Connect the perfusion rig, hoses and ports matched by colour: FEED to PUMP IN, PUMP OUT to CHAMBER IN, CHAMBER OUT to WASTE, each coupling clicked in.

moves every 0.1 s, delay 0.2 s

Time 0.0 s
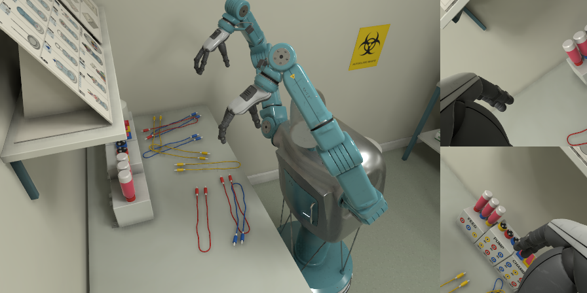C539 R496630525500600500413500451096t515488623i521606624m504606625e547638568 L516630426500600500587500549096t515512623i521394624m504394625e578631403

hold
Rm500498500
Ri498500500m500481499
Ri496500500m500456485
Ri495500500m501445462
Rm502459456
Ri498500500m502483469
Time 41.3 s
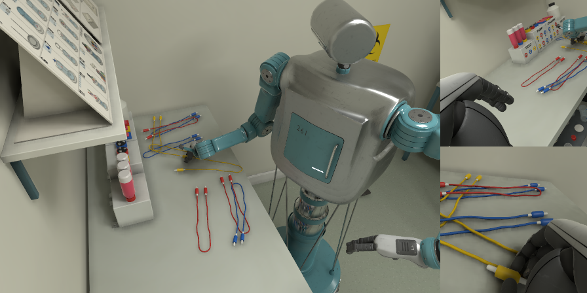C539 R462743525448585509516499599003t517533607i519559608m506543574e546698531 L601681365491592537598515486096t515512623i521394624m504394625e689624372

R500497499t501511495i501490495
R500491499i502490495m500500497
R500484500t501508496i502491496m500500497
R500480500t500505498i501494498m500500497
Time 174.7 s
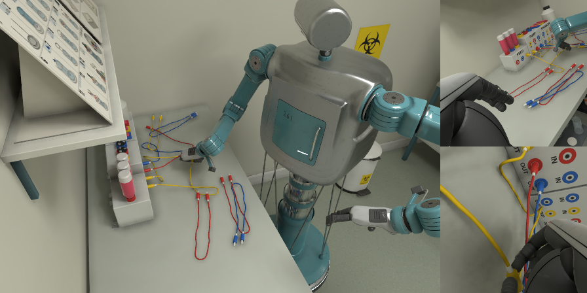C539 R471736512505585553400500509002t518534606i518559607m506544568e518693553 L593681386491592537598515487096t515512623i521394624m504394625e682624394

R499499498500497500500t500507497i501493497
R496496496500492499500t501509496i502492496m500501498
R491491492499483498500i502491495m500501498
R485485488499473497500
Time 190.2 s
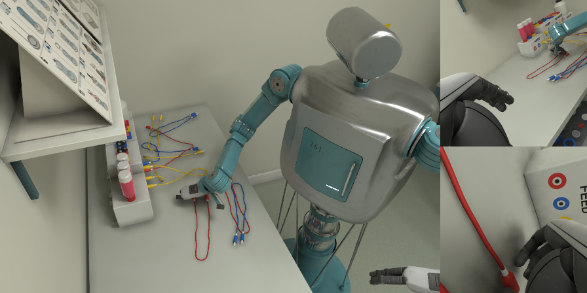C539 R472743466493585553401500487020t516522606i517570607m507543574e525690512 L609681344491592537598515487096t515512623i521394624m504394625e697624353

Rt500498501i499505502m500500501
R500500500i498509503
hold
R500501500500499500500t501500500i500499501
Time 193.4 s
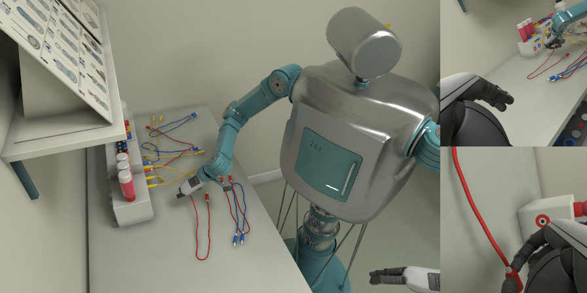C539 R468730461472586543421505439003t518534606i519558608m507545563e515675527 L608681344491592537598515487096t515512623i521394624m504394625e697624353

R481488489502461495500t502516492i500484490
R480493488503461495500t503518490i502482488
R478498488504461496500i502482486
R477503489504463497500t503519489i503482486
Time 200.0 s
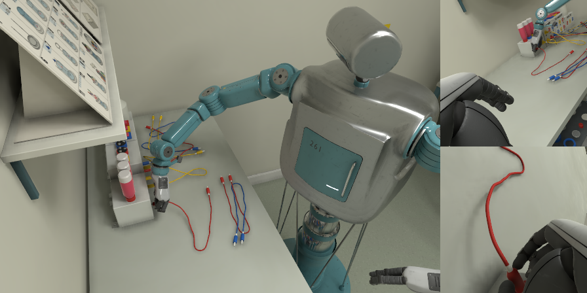C539 R442732446458591506532521407010t519529606i517565608m507544570e496660515 L608681344491592537598515487096t515512623i521394624m504394625e697624353

Rt499505500i500495500
R499501500i501495500
R499502499i501495500
R500501499i501495500
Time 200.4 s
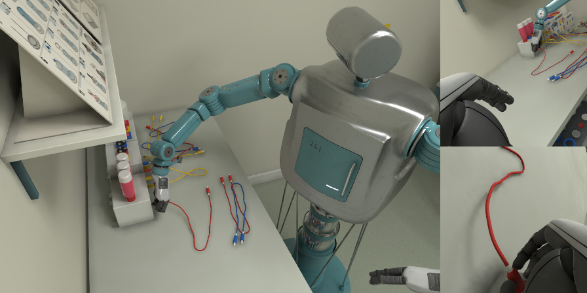C539 R442732446458591506531521407008t518531606i518564608m507543574e496660515 L608681344491592537598515487096t515512623i521394624m504394625e697624353

Rt500499499i500498499
Rt501503497i501495497m500500498
Rt501508495i501492495m500500497
Rt501510495i501492495m500500497
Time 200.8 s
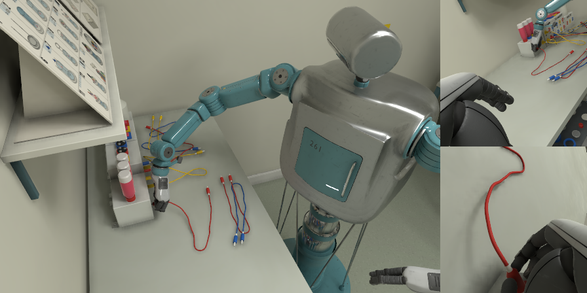C539 R442732446458591506531521407003t517533606i518559608m507543574e496660515 L609681344491592537598515487096t515512623i521394624m504394625e697624353

Rt501511495i502490495m500500497
Rt501510496m500500497
Rm500500497
Rm500500497
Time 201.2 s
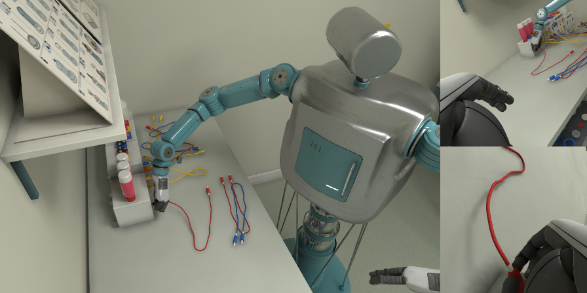C539 R442732446458591506531521407001t518535605i519558607m507544570e496660515 L608681344491592537598515487096t515512623i521394624m504394625e697624353

hold
Rt501513493i502487493m500500497
R498499501501498499500t503522486i504480486m500501498
R496498501501497498500t504527481i505475480m500501498
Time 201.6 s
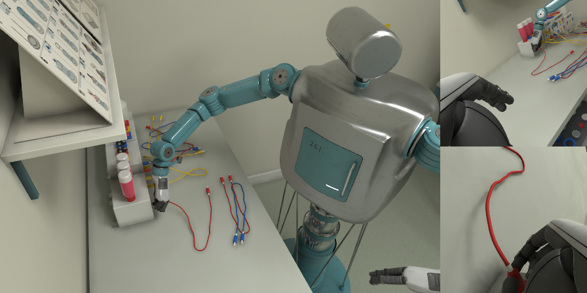C539 R442732446458591506531521407001t518535605i519558607m507544566e496660515 L608681344491592537598515487096t515512623i521394624m504394625e697624353

R494497499m500501498
R491497498t504527482i506474480
R488496496
R485495496
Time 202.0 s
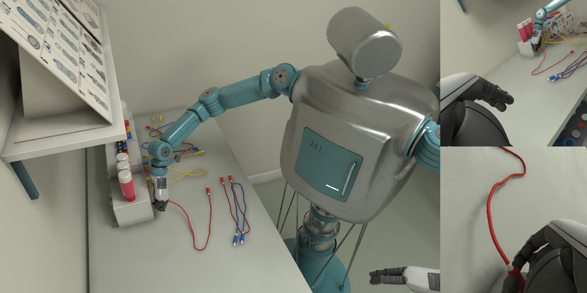C539 R441732446461592506535521409000t519536604i519558607m507545563e495660513 L609681344491592537598515487096t515512623i521394624m504394625e697624353

R483495496
R482495497
R483496497
R485496497
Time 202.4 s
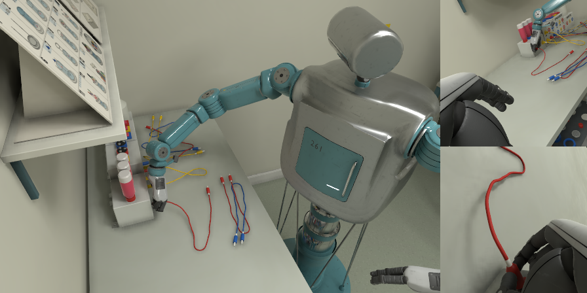C539 R440732445461592506535521409000t522538604i519558608m507545563e495661511 L609681345490592537598515487096t515512623i521394624m504394625e697624353

hold
R487495497
R492497498
R496498500
R499499501
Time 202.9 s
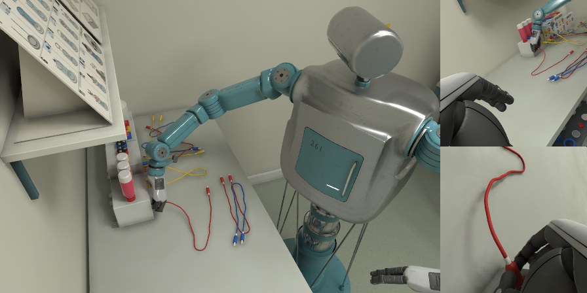C539 R440732445460592506536521409000t523538604i518558608m507545563e495661511 L609681345490592537598515487096t515512623i521394624m504394625e697624353

R500500501
R500500500
Rt501525482i507473478
hold
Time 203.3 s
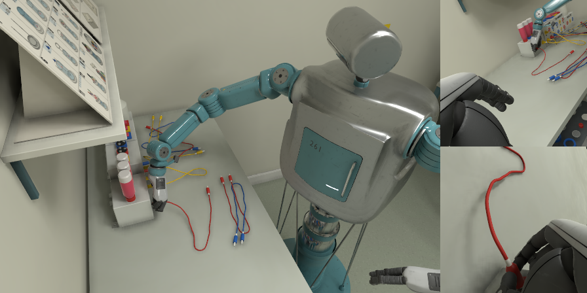C539 R440732446459591506535521409000t521538604i518558608m507545563e495660513 L608681344491592537598515487096t515512623i521394624m504394625e697624353

hold
Rt500514492i503484491
R500500500t499500500i500499500
Rt500499500i500501500
R501501500t500499500
R503501501t500498500i500501499
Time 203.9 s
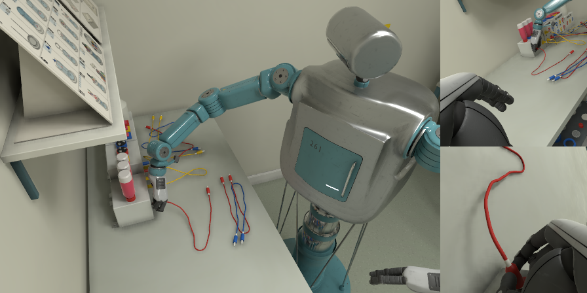C539 R440732445459591506534521408001t521536605i518560610m507545563e495660513 L609681344491592537598515487096t515512623i521394624m504394625e697624353

R507500503500501501500t500498500i500502499
R510500504500502501500t498495501i499505499m500499504
R510500504499502501500t497494501i499504499m500498507
R506500502t497497501i500502499m500498507
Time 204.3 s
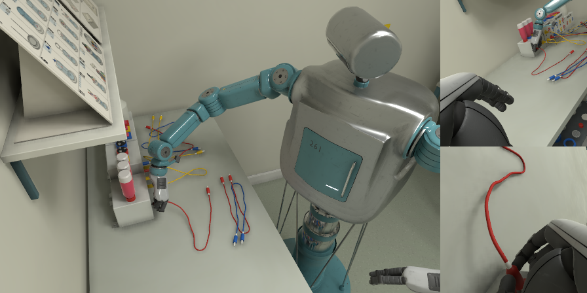C539 R442732446459591506533521408005t521534605i518562609m507545563e496660516 L608681344491592537598515487096t515512623i521394624m504394625e697624353

Rm499500506
Ri500499500m499501504
Rt499500500m500501503
hold
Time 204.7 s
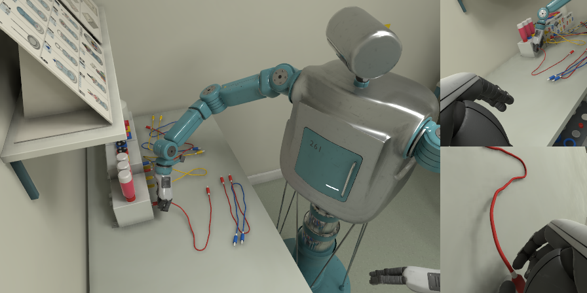C539 R444732447458591506532521407009t518530606i518565607m506543572e496659518 L608681344491592537598515487096t515512623i521394624m504394625e697624353

Rt500505500i501495500
Rm500500501
R500499500t500504500i501495500
Ri500495500
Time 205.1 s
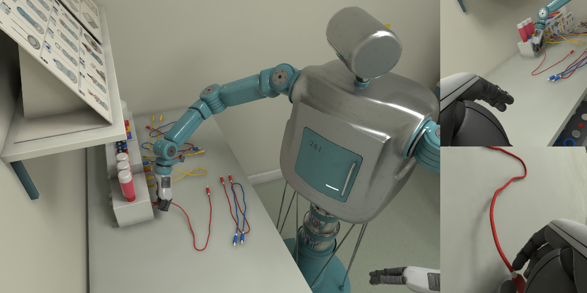C539 R444732447458591506532521407005t518533606i518561608m507544574e496659518 L608681344491592537598515487096t515512623i521394624m504394625e697624353

Rt500501500i500495500
Rt500502500i500499500
Rt500503500i500501500
Rt500503500
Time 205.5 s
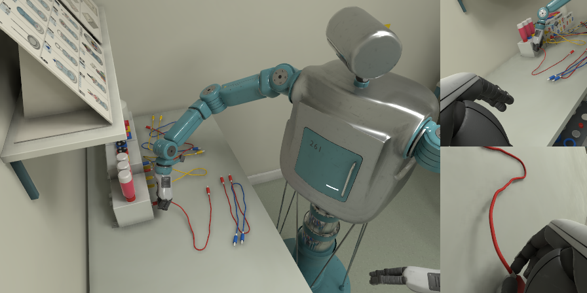C539 R444732447458591506532521407000t518535606i518557608m506543574e496659518 L609681344491592537598515487096t515512623i521394624m504394625e697624353

Rt500503500
Rt500503500
Rt500500499i501497499
Rt500502497i501494497m500500497
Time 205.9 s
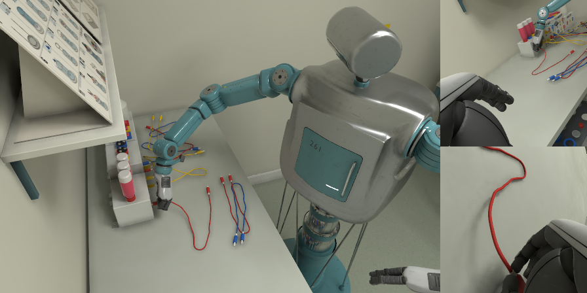C539 R444732447458591506532521407000t518538607i518558608m506544574e496659518 L609681344491592537598515487096t515512623i521394624m504394625e697624353

Rt500503497i501493497
Rt500504498m500500497
Rm500500497
Rm500500497
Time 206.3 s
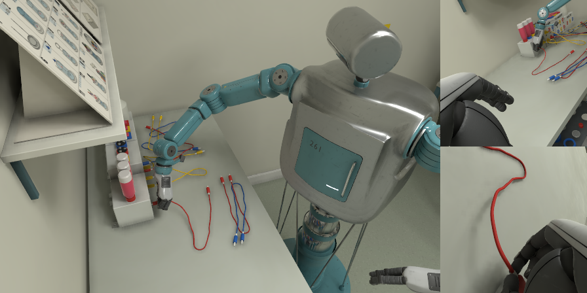C539 R444732447458591506532521407000t518538605i519556607m507544572e496659518 L609681344491592537598515487096t515512623i521394624m504394625e697624353

Rm500500497
Rm500500497
hold
Rm500500497
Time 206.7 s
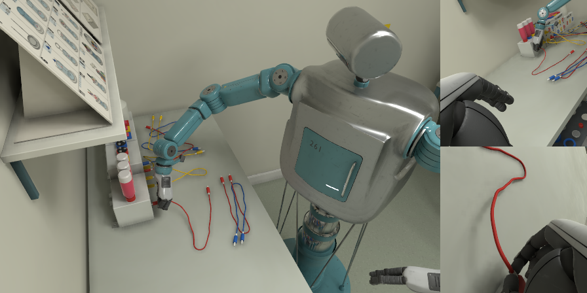C539 R444732447458591506532521407000t518538606i519555607m507544568e496659518 L609681344491592537598515487096t515512623i521394624m504394625e697624353

R498500500
R496500499t500505497i501494497m500500497
R495499498t500507497i501493497m500501498
Ri501492496
Rt501509496i502492495m500501499
